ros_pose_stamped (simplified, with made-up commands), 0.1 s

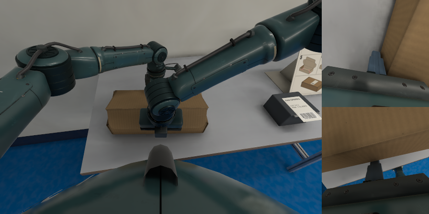R 353 0 80, 19 1 -98, -1 -100 -1, 0. L 557 14 33, 0 -1 -100, -100 -1 0, 0. Base. Head 0 50. Camera 107 0 499, 64 0 -77, 0 -100 0
right_pose: {position: {x: 0.3532, y: 0.0002, z: 0.0797}, orientation: {x: -0.995, y: 0.004, z: -0.096, w: 0.006}}
right_gripper: {position: 0.0000}
left_pose: {position: {x: 0.5568, y: 0.0144, z: 0.0331}, orientation: {x: 0.710, y: -0.704, z: 0.003, w: 0.003}}
left_gripper: {position: 0.0000}
base: {forward: 0.0000, left: 0.0000, turn_left: 0.000}
head: {pan: -0.001, tilt: 0.872}

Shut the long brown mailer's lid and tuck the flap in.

right_pose: {position: {x: 0.3670, y: -0.0003, z: 0.1067}, orientation: {x: -0.995, y: 0.005, z: -0.100, w: 0.006}}
right_gripper: {position: 0.0003}
left_pose: {position: {x: 0.5548, y: 0.0135, z: 0.0411}, orientation: {x: 0.710, y: -0.704, z: 0.003, w: 0.005}}
left_gripper: {position: 0.0003}
base: {forward: 0.0000, left: -0.0002, turn_left: 0.000}
